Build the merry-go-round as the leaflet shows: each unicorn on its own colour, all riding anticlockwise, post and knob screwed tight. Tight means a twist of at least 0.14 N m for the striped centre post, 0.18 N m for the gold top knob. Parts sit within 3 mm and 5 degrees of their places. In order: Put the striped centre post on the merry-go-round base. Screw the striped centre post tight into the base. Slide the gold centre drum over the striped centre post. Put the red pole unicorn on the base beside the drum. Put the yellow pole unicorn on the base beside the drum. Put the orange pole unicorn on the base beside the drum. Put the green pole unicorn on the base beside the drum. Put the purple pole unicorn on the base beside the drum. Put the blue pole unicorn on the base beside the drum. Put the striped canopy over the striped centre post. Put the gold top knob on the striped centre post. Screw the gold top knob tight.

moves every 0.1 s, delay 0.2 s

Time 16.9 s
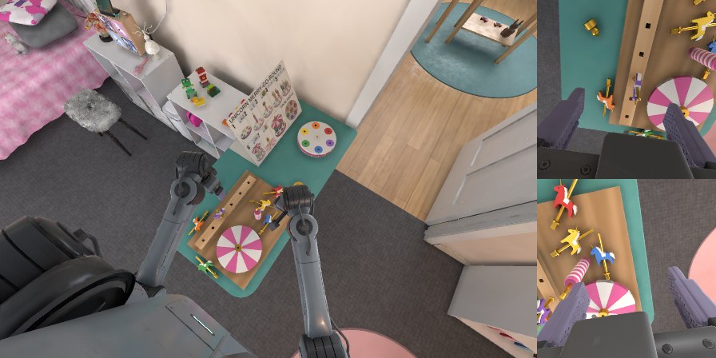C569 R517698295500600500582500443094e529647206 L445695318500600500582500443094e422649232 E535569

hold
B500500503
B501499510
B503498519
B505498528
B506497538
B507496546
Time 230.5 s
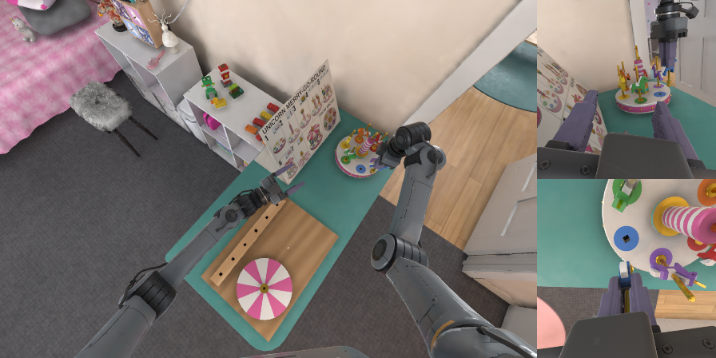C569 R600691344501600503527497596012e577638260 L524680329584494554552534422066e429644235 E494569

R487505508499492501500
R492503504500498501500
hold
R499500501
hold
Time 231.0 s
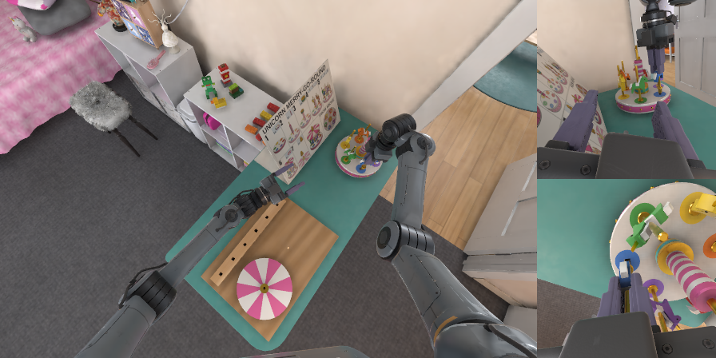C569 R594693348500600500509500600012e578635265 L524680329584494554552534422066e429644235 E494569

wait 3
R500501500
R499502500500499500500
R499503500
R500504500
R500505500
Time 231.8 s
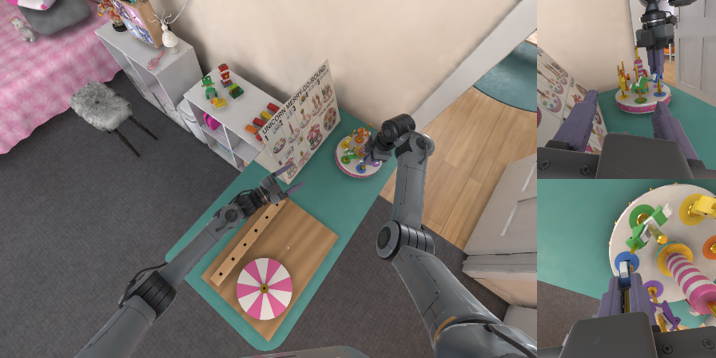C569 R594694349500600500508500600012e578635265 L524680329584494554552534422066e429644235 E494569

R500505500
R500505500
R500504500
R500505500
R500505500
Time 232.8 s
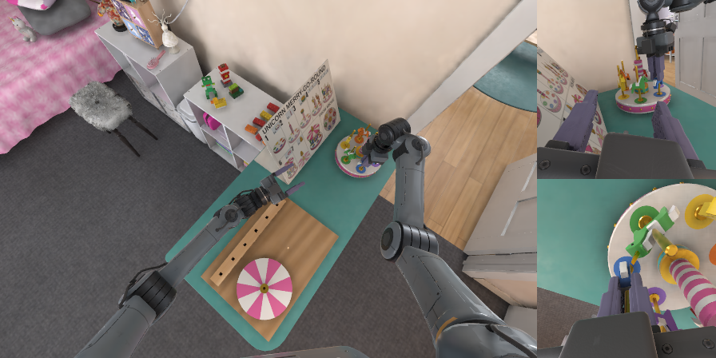C569 R594699349500600499508501600012e580634265 L524680329584494554552534422066e429644235 E494569

hold
hold
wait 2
R500500500500500499518
hold
hold
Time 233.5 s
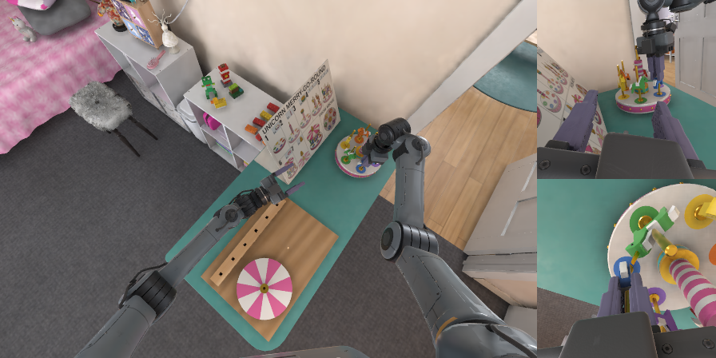C569 R594698349500600500508500600012e580634264 L524680329584494554552534422066e429644235 E494569

hold
R500500500
hold
R500496500
R500488500
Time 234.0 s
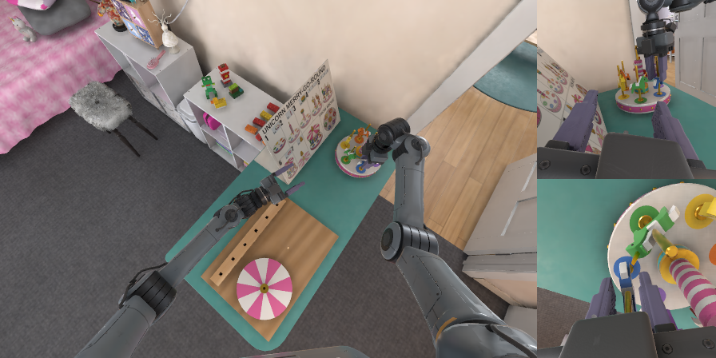C569 R594698349501600500508500600030e580634264 L524680329584494554552534422066e429644235 E494569

R498478499501500500500
R495468497502501500500
R490470490503503500540
R481484480504506500500
R471500470505508500500
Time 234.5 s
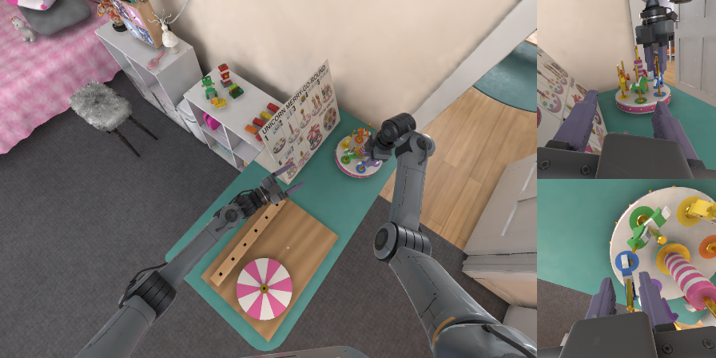C569 R591686347501600503510497599030e572637262 L524680329584494554552534422066e429644235 E494569

R465511464505509501500
R462516461506510501500
R461516461506511501500
R462515460505512502500
R462512459504515503500
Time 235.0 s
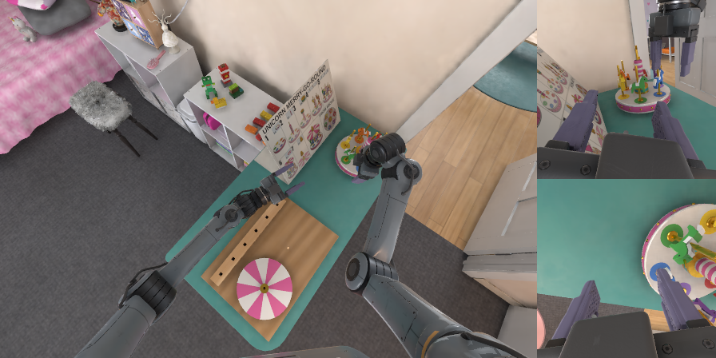C569 R575689330501599513526487596070e558649237 L524680329584494554552534422066e429644235 E494569

R462508458502520504500
R462504457499524505500
R463502456497527505500
R462501456497528505500
R463501455497528505500
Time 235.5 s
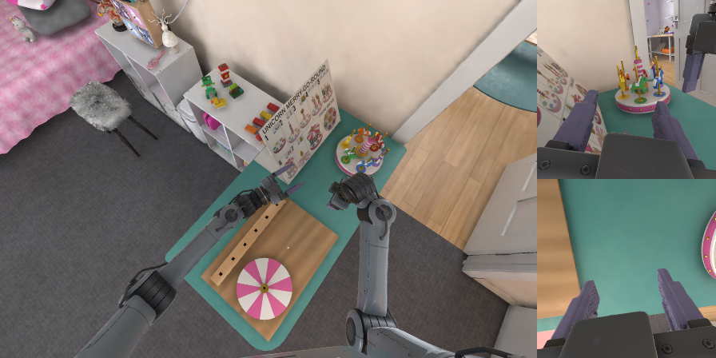C569 R552694304501599516564487576070e559651209 L524680329584494554552534422066e429644235 E494569

R463501455497528505500
R462500456497528504500
R462500456497528504500
R463501456497528504500
R463501455496528503500
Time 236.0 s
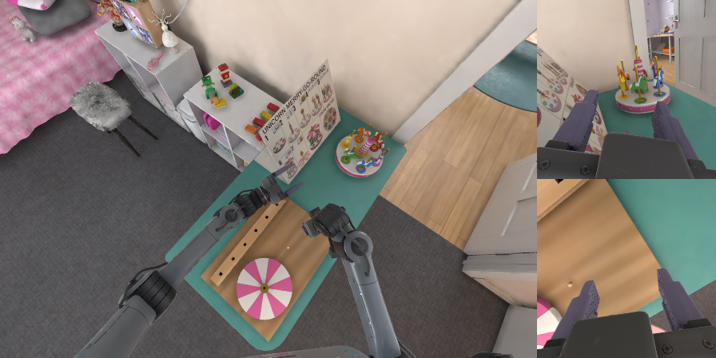C569 R532694279500599511595496532070e572648194 L524680329584494554552534422066e429644235 E494569

R462500455496528503500
R462500456497528502500e517499511
R462501457497528502500
R462501457497529502500
R463500457497528502500
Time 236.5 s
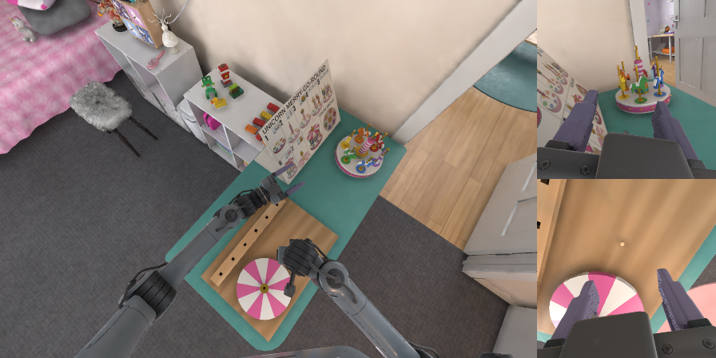C569 R513694256500600505599501485070e584647199 L524680329584494554552534422066e429644235 E494569

R465501459497527501500
R469501466497523501500
R478500477498516501500
R488500487499509500500
R495501495
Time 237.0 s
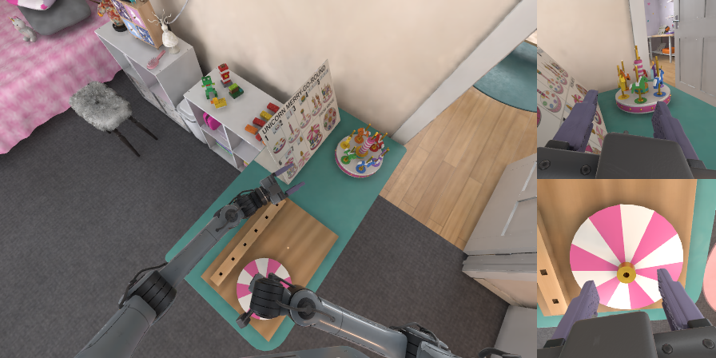C569 R495694234499600500580501440070e581649208 L524680329584494554552534422066e429644235 E494569

hold
hold
hold
R501505502500500500482
R502512504
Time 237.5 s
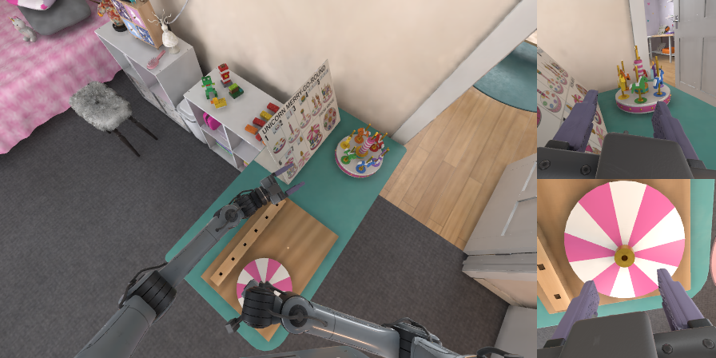C569 R493694232499600500577501436070e580649209 L524680329584494554552534422066e429644235 E494569

R504520505
R505526506500501500500
R504527505
R502523503
R501516501500500500500
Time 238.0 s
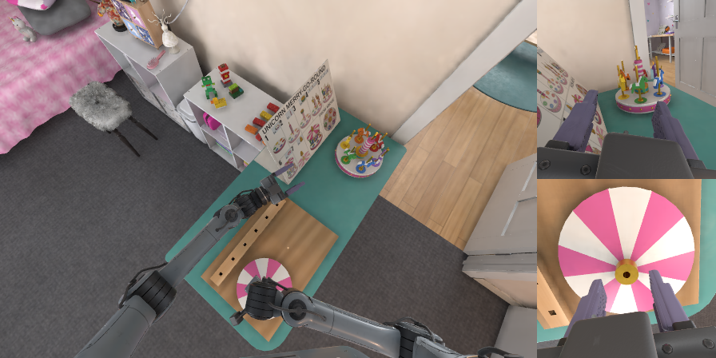C569 R495705234500600500576500435052e582649209 L524680329584494554552534422066e429644235 E494569

R501509500
R500504500
hold
hold
R500500500500500500460
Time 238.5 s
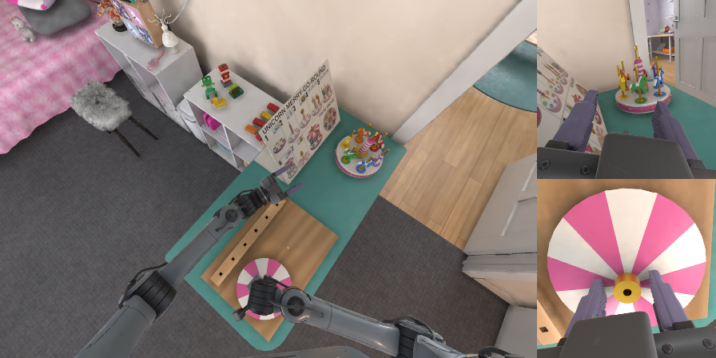C569 R495710234500600500576500435052e582649210 L524680329584494554552534422066e429644235 E494569

R500500500500500500460
R500500500500500500460
hold
hold
R500500500500500500460
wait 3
